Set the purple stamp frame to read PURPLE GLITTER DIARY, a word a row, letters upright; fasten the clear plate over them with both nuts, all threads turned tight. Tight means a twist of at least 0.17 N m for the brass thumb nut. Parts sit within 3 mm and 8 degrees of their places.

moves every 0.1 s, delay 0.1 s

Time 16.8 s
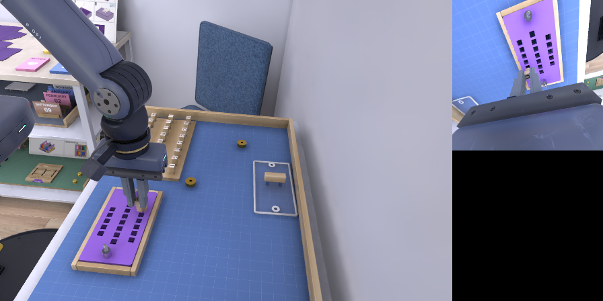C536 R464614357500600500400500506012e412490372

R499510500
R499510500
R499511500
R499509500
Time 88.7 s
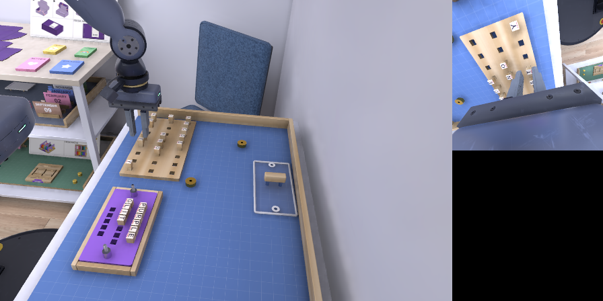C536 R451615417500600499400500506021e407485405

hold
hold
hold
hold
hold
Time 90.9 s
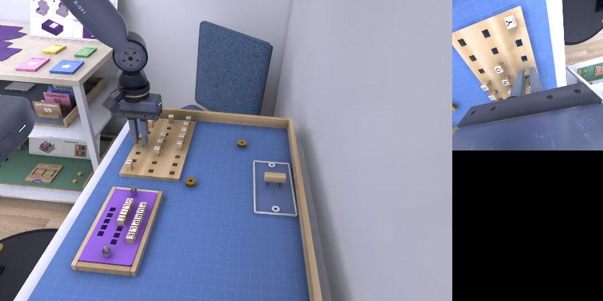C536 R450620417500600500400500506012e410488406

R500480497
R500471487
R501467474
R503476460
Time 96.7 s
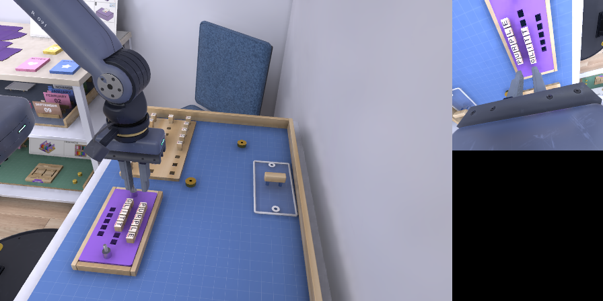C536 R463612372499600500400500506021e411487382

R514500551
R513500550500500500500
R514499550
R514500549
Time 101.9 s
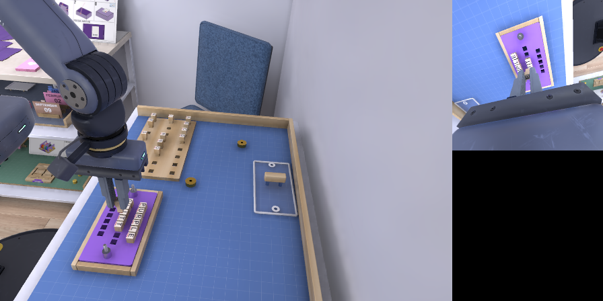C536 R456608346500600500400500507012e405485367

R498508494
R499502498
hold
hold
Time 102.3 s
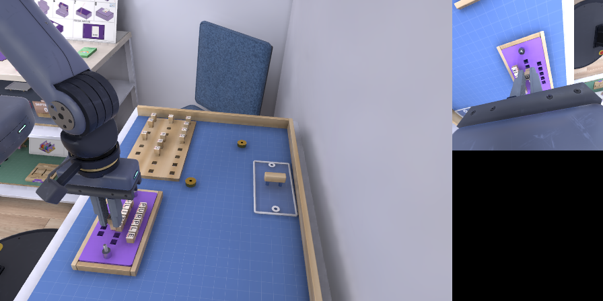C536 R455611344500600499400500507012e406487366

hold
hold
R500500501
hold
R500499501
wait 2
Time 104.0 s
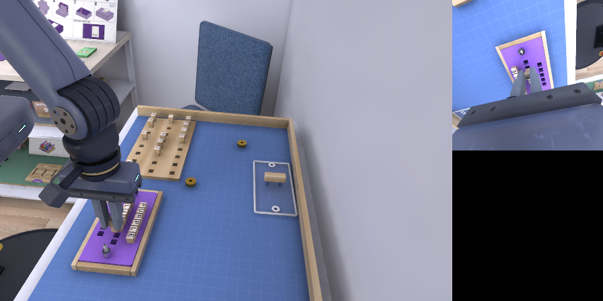C536 R455615344500600499400500506012e409489365

R499510500
R499511500
R499509500
R500506500
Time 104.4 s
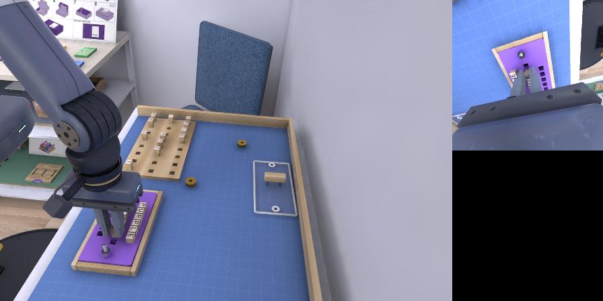C536 R455619344500600499400500506012e411491364

hold
hold
R499500500
hold
R499500500501500500510
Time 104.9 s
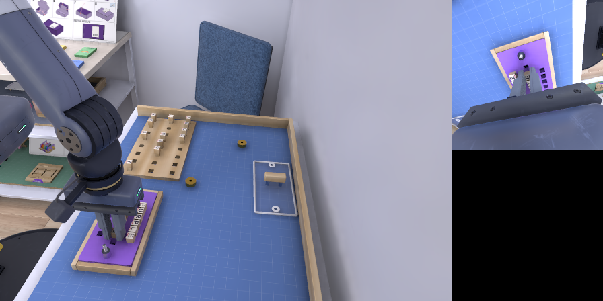C536 R455620344500600499400500506012e411492363

R499500500501500500509
hold
hold
R499498501
R499490502
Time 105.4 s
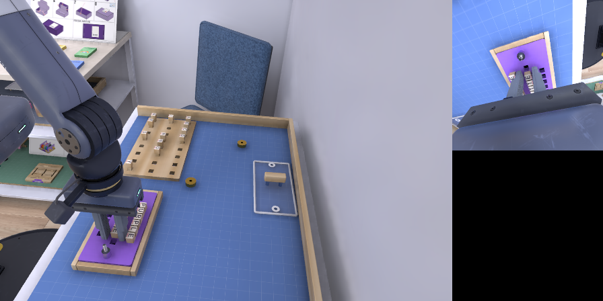C536 R455621344500600500400500506021e411492363

R499482506
R498480520
R498481537
R497488548
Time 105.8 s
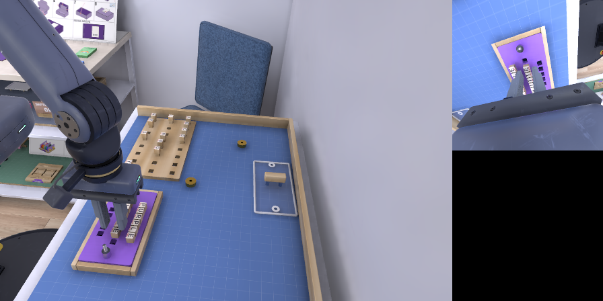C536 R455614350500600500400500506021e407486370

R496495552
R496499553500500500500
R497500554
R497500554
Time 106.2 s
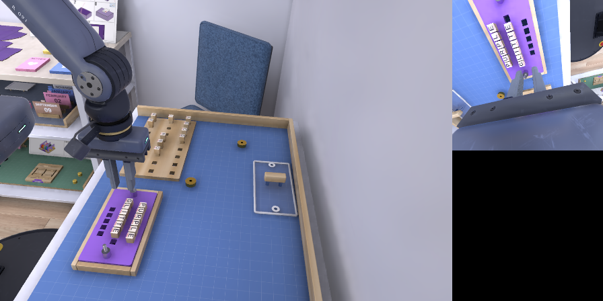C536 R454612373500600499400500506021e406483382

R497499554
R497499553
R497500553
R497500553
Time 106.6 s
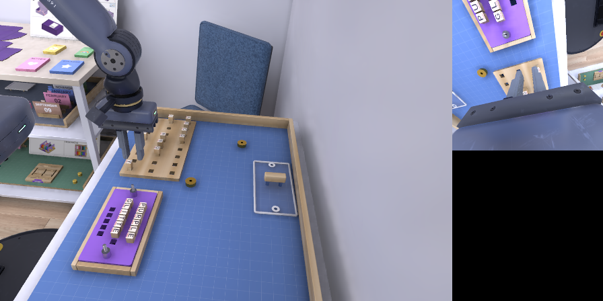C536 R453612397500600499400500506021e406483395

R497500553
R497500553
R496500553
R497501552500500500500
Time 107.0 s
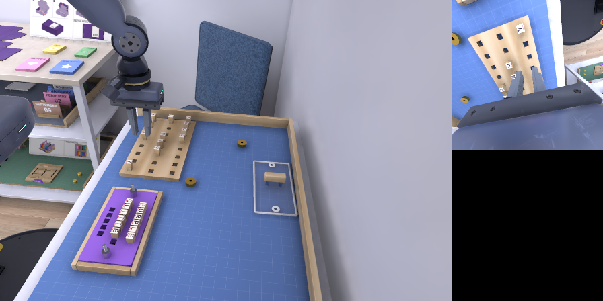C536 R452612420500600499400500506021e405484408

R497503548
R498506535
R499508521
R499505509
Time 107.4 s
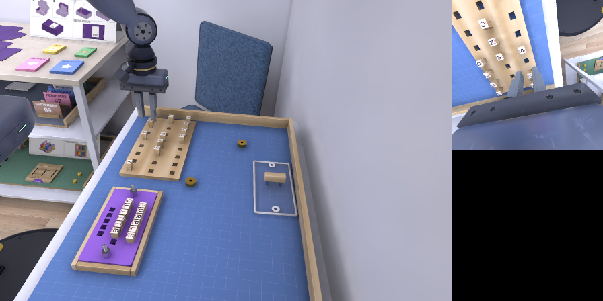C536 R452614439500600499400500506021e406488417

R499502502
hold
hold
hold
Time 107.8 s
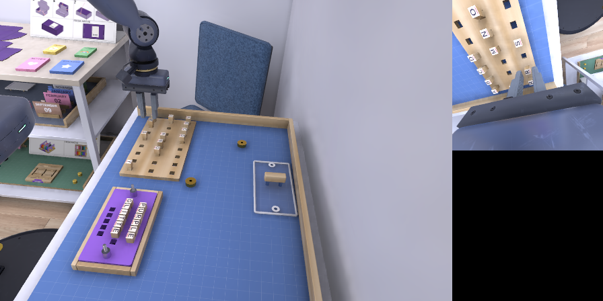C536 R452615440500600499400500506021e407488417

hold
hold
R499499498
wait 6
R500505500
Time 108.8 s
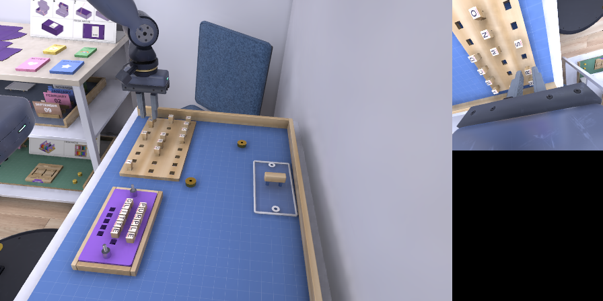C536 R452615440500600499400500506021e407488417

R500511500
R500513500
R500510500
R500505500
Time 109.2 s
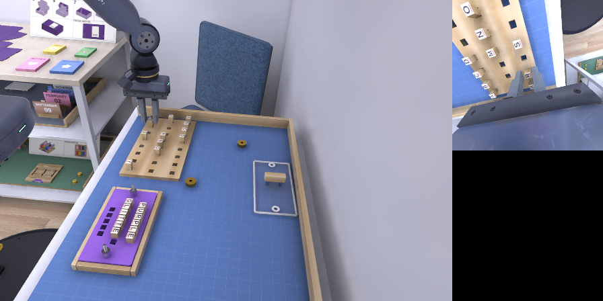C536 R452620440500600499400500506021e409491419

hold
hold
R499499499500500500479
hold
hold
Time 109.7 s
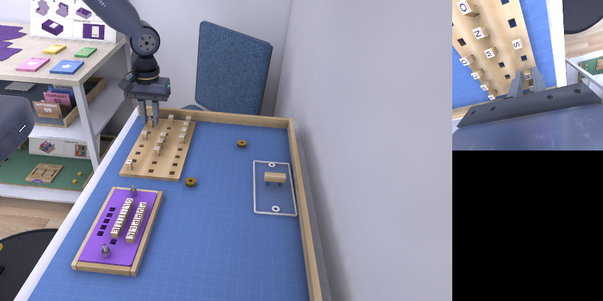C536 R452620440500600499400500506017e410492419

hold
R499498499
R499491499
R500481497
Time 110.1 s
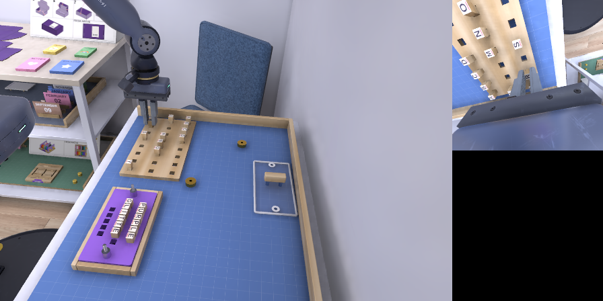C536 R452620440500600499400500506012e409491418

R500471489
R500467478
R501475463
R501488452
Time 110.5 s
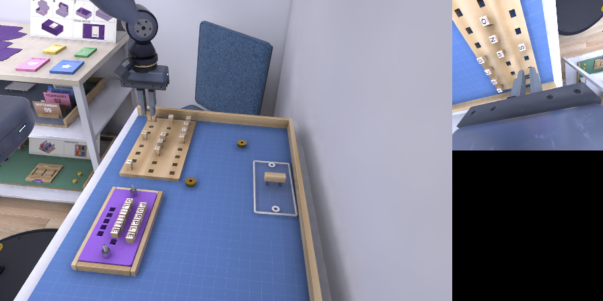C536 R452608434500600500400501506012e403483411

R501496446
R502498446500500500500
R502499446
R501500446
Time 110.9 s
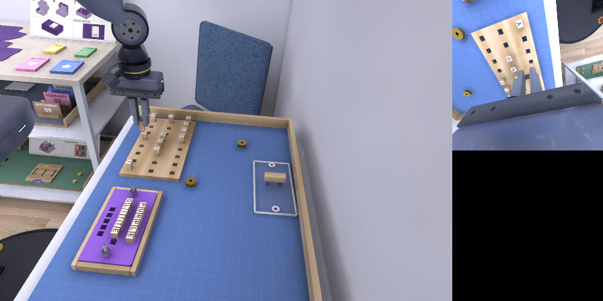C536 R453606411500600500400500506012e402480399

R501500446
R502499447
R503499447
R502499447
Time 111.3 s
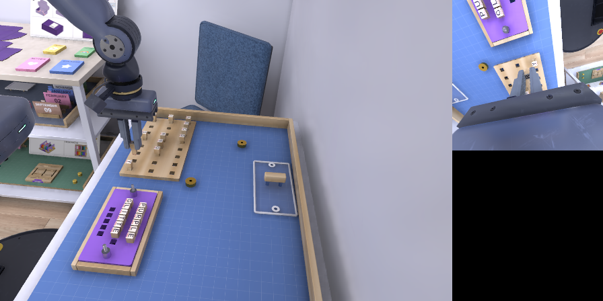C536 R453606388500600500400500506012e402480387

R502500446
R502500447
R502500447
R502500448
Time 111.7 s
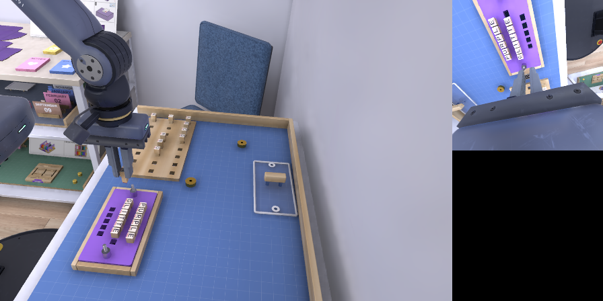C536 R454606364500600500400500506012e403482375

R502503449
R501507453500500500500
R501511467
R500513482
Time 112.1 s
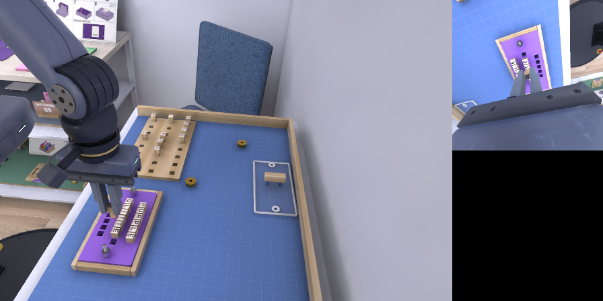C536 R455608343500600500400500506012e405486365

R500509494
hold
hold
hold
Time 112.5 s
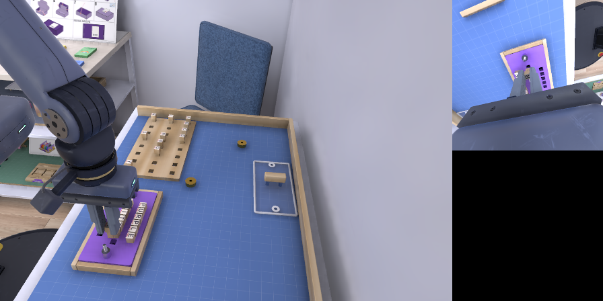C536 R455612340500600500400500506012e406488363

hold
R499499500
R499499501
hold
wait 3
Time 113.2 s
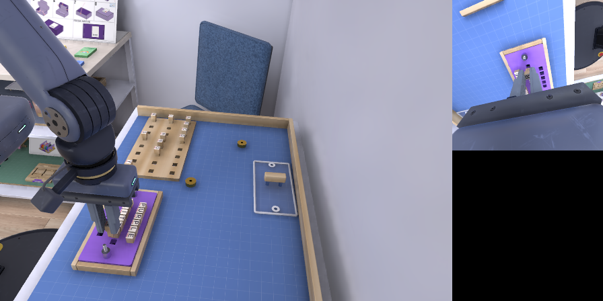C536 R455611340500600500400500506012e406487364

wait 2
R498506500
R498511500500501500500
R499512499
R500510499
R499510500
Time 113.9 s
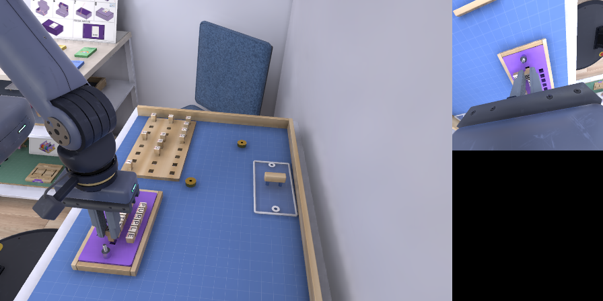C536 R455616340500600500400500507012e409490362

R499510500
R499508500
R499506500
R499503500
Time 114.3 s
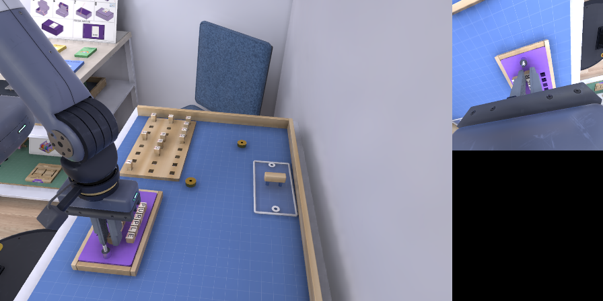C536 R455620340500600500400500507012e411492361

hold
hold
R499500500500500500510
R499500500500500500509
hold
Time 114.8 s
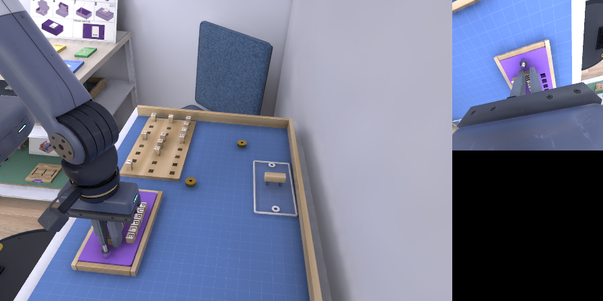C536 R455620340500600500400500507017e411492361

hold
R500495501
R500486503
R502480513
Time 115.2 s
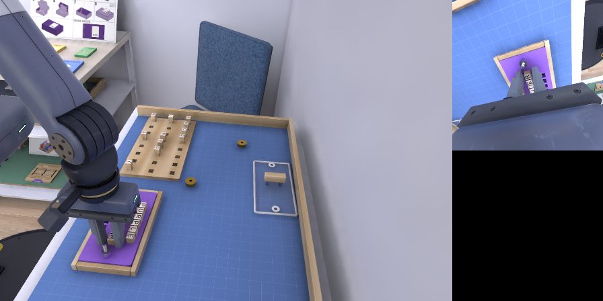C536 R455619340500600500400500507021e410491362

R506479530
R510484543
R512492550
R512498553
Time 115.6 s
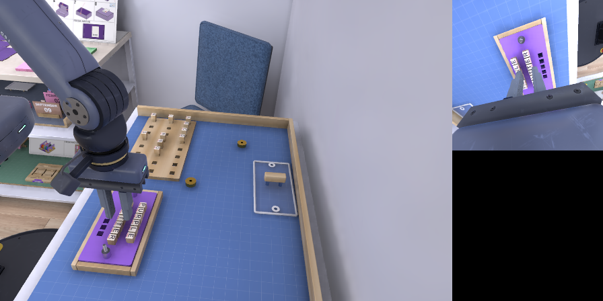C536 R458612354500600500400500507021e409487372

R512499554
R512500553
R512500552
R513500553500499500500
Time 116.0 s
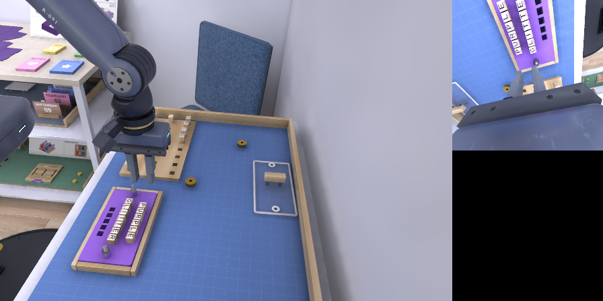C536 R464612378500600499400500507021e412487385

R513500553
R512500553
R512499553
R512500551
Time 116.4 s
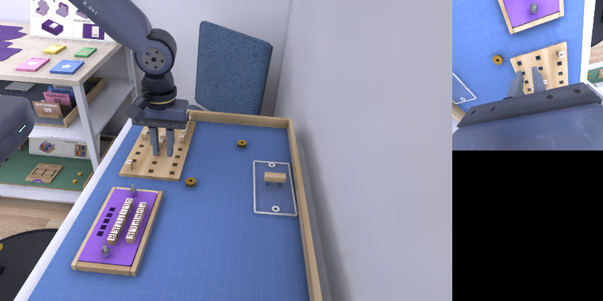C536 R470612401500600499400500506021e415490397

R512502550
R509505542
R506508528
R503507514
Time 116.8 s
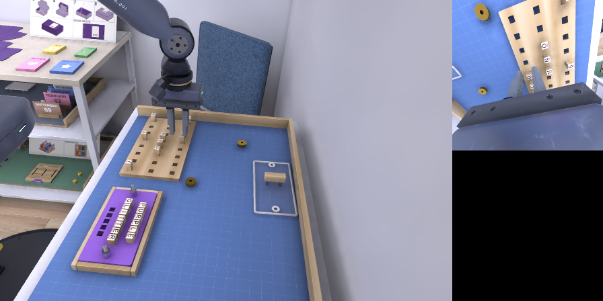C536 R475613421500600499400500506021e418495407

R501503505
hold
hold
hold
hold
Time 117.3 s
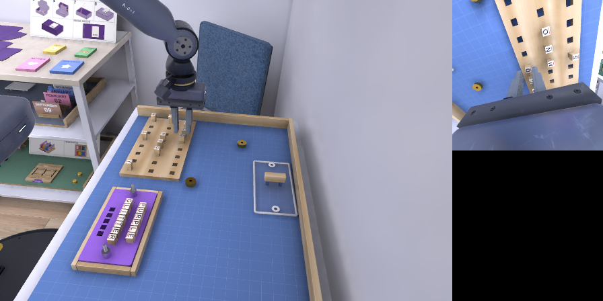C536 R476615424500600499400500506021e419496408

R499499498
hold
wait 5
R499506498
R498511497
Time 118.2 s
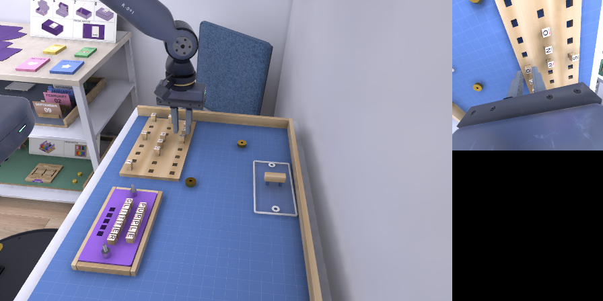C536 R476615423500600500400500506021e419497408

R498512498
R499510499
hold
R499501499
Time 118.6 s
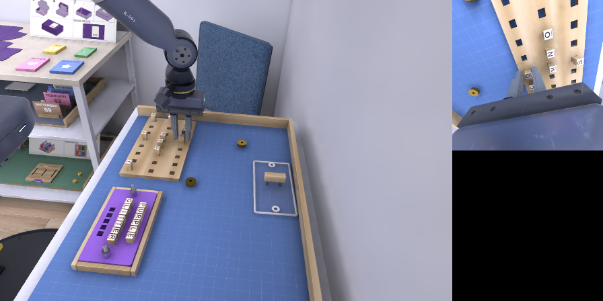C536 R476620423500600499400500506021e421499408

R499499499500500500479
hold
hold
hold
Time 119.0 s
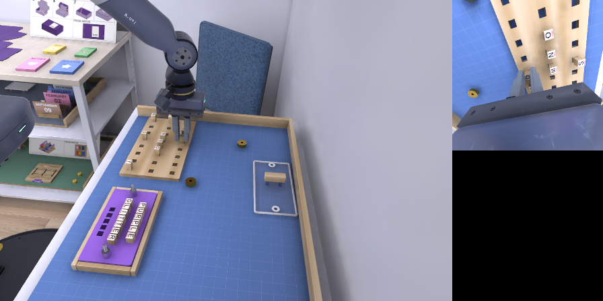C536 R476620423500600499400500506012e421499408

R499498500
R499490500
R499480498
R494470488
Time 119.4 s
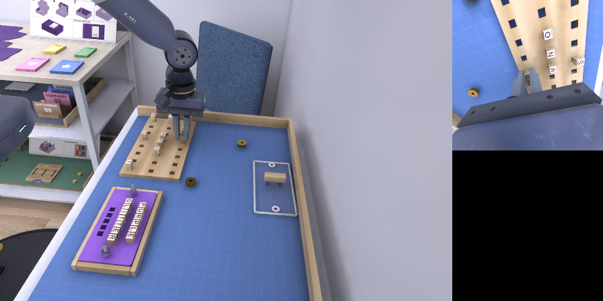C536 R476618423500600499400500506012e419497407

R489466476
R483475462
R480488452
R478497448500501500500
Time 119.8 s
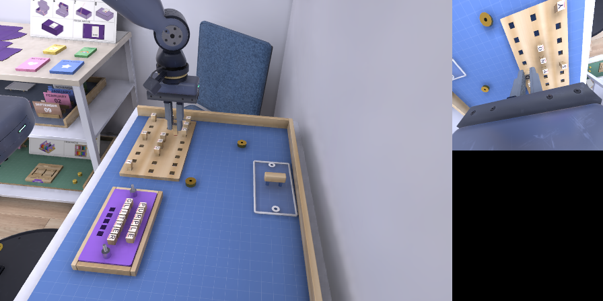C536 R471607411500600500400500506012e411487399

R477499448
R477499449
R478499449
R478499448
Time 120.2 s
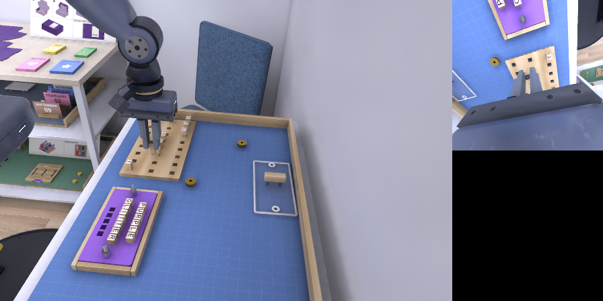C536 R461606389500600500400500507012e406482388

R478500448
R478503450
R480507454
R486511467
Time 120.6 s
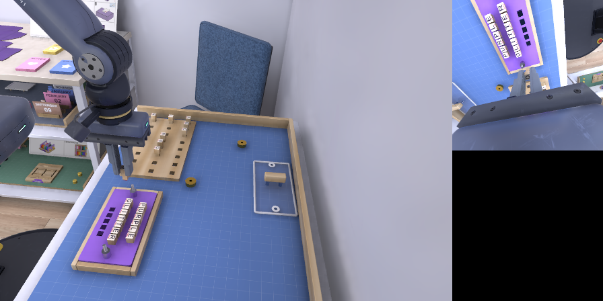C536 R451607367500600500400500507012e402481377

R492514482
R497509493
R499503498
hold
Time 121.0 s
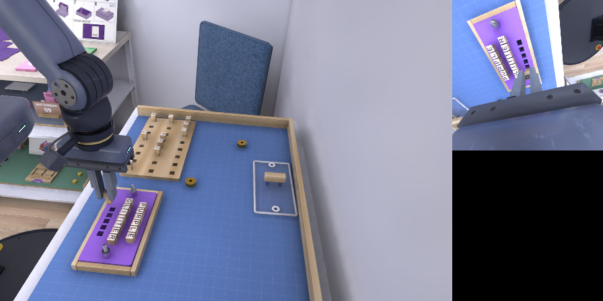C536 R448612359500600499400500507012e404482373

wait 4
R500500501
hold
hold
R499499500
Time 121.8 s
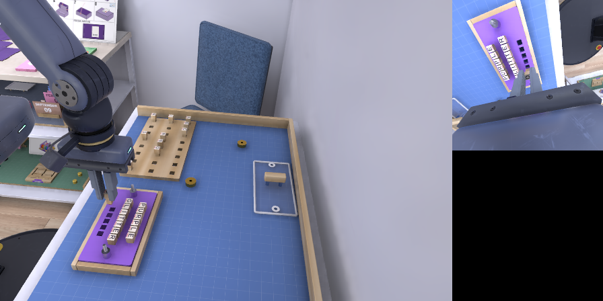C536 R448612360500600499400500507012e404483374

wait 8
R500506499
R500511499
R500512499
R500510500
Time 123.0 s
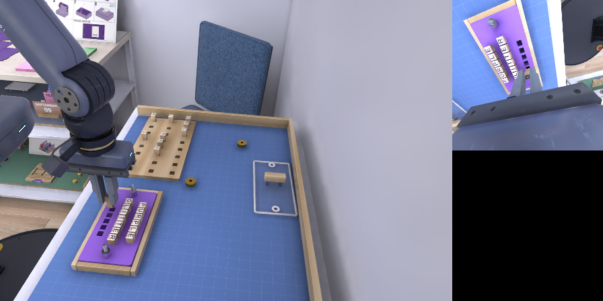C536 R449615359500600499400500507012e406485373

R500510500500499499500
R499510500
R499509500
R500506500
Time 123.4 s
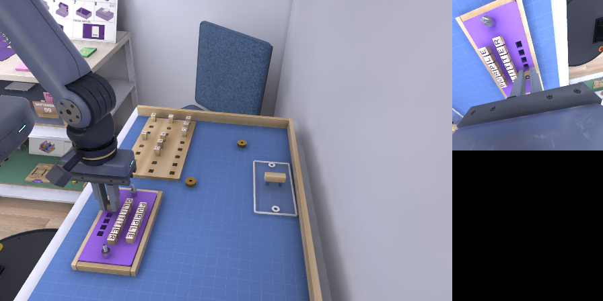C536 R449620359500600499400500506012e409487372

hold
hold
R499500500500500500510
R499500500500500500509
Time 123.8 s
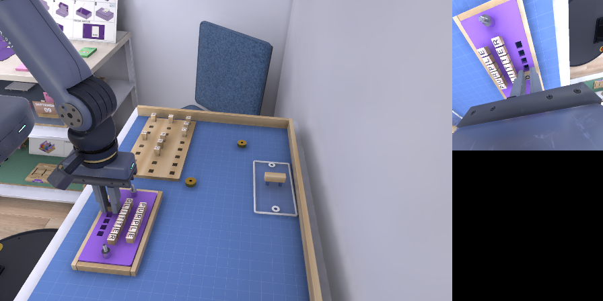C536 R449620359500600499400500506018e410488372

hold
hold
R499499500
R499492500
R500484504
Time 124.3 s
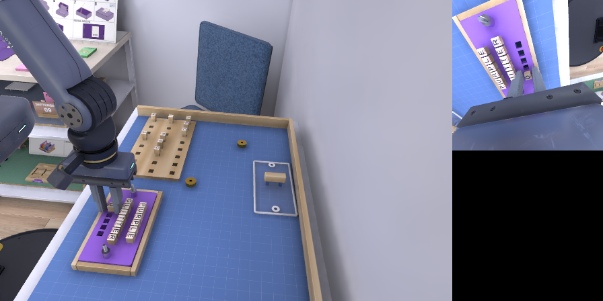C536 R449619359500600499400500506021e409487372

R502479518
R505480532
R507487542
R507495548
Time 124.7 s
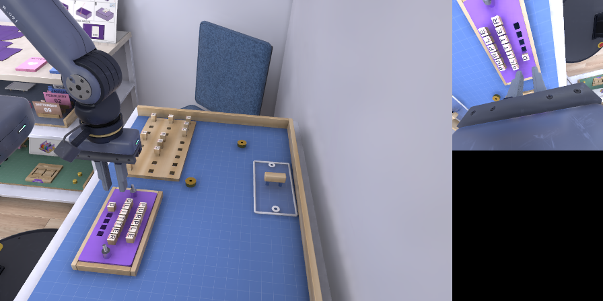C536 R451612372501600499400501506021e405482380

R508498550
R508499550
R508500549
R508500549
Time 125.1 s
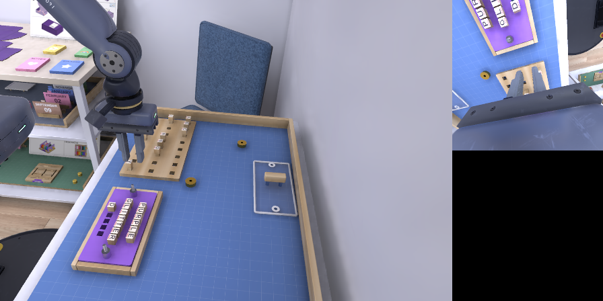C536 R455612394500600499400501506021e407483392

R508500549
R508500550
R508500549
R508499549
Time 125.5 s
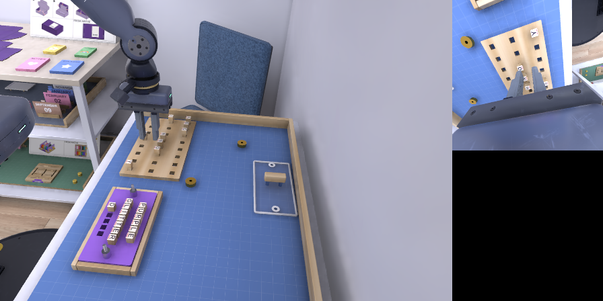C536 R459612416500600499400501506021e409486404

R508500549
R508500549
R507501547
R507503543
